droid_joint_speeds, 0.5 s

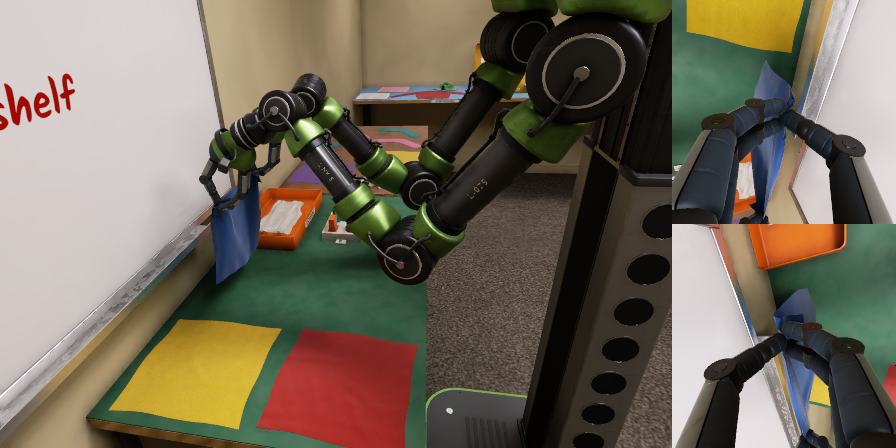R joints -18 28 112 -23 -79 -163, 675 -98 286, 40 -5 -91, -91 12 -40, 0, tips 0 -6 144, 12 7 146, -12 7 145. L joints -18 28 111 -22 -79 -164, 678 94 283, 39 5 -92, 91 10 39, 0, tips 0 6 143, 12 -8 145, -12 -8 145. Torso joints 599. Base. Camera 273 802 614, 20 -87 -46, -98 -20 -6

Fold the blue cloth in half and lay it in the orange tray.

[0.00, 0.03, 0.01, 0.00, -0.03, -0.01, 1.00, 0.000, 0.000, 0.000, 0.000, 0.000, 0.000, 0.000, 0.000, 0.000, 0.00, 0.03, 0.01, 0.00, -0.03, -0.01, 1.00, 0.000, 0.000, 0.000, 0.000, 0.000, 0.000, 0.000, 0.000, 0.000, 0.000, 0.000, 0.000, 0.000]
